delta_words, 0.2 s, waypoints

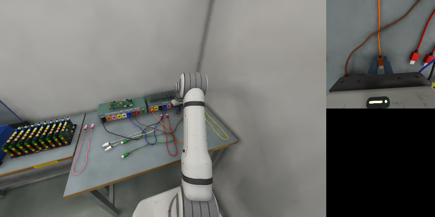R 121 629 721, 0 100 -1, -90 -1 -44, 17. Base. Camera 644, 0 64 77, 100 0 0

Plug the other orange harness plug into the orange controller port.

R up 17 close 17 B500500500
